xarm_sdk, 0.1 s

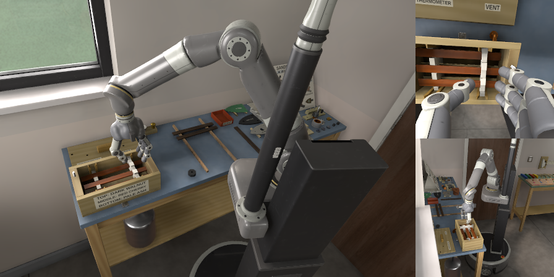R 253 532 153, 3 -5 -100, 39 -92 5, 38, tips 0 -31 180, 30 35 183, 0 30 182, -30 35 182. Base. Camera -500 416 866, 75 -17 -63, -13 -99 11
arm.set_servo_cartesian([253.2, 531.9, 153.3, 177.0, -0.4, 23.2])
arm.set_gripper_position(213)
arm.move_thumb(0.0, -31.0, 179.7)
arm.move_index(30.3, 34.8, 182.8)
arm.move_middle(0.0, 30.3, 181.8)
arm.move_ring(-30.3, 34.9, 182.4)
base.move(0.0, 0.0, 0.0)

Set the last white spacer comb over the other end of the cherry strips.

arm.set_gripper_position(796)
arm.move_thumb(0.0, -88.0, 177.7)
arm.move_index(30.3, 111.9, 166.8)
arm.move_middle(0.0, 88.3, 178.8)
arm.move_ring(-30.3, 120.8, 160.4)
